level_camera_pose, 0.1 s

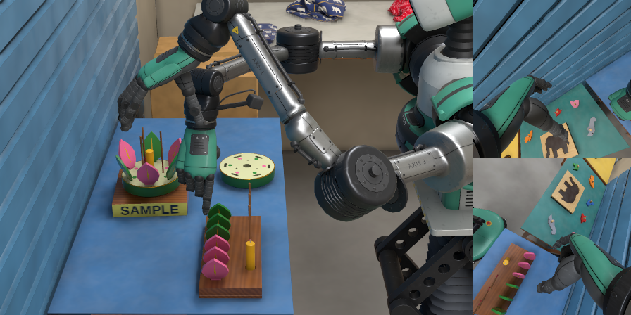R -66 757 1310, 1 92 40, -10 40 -91, 61, tips 15 -5 124, 16 98 125, 6 44 74, -10 40 67, -21 39 60. L -127 525 1139, -1 100 0, 100 1 -3, 96, tips 15 12 123, 21 -106 124, 4 -106 125, -13 -107 122, -28 -104 102. Base. Camera 1831, -1 47 89, 100 1 0
R483689578501592540490540409061t500500500i500500500m500500500r500500500l500500500 L468631535499600500600501497096t500500500i500500500m500500500r500500500l500500500 B500500500

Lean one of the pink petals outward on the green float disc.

R484695576501591541489541409046t500511497i499487492m500500501r499500501
